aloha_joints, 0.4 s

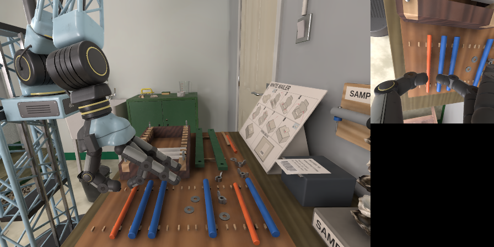R joints 28 38 -27 122 61 28 -100, 461 -423 66, 20 -2 -98, 98 -7 20, 16, tips 0 -21 158, 30 123 159, 0 18 160, -30 125 157. Torso joints 566. Camera 595 -820 322, 3 96 -27, 100 -4 -5
[0.484, 0.661, -0.475, 2.126, 1.056, 0.489, -1.743, 0.11, 0.000, -0.021, 0.158, 0.030, 0.123, 0.159, 0.000, 0.018, 0.160, -0.030, 0.125, 0.157, 0.566]

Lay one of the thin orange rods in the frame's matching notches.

[0.541, 0.720, -0.404, 2.119, 1.150, 0.436, -1.839, 0.11, 0.000, -0.021, 0.157, 0.030, 0.125, 0.156, 0.000, 0.019, 0.160, -0.030, 0.125, 0.156, 0.567]
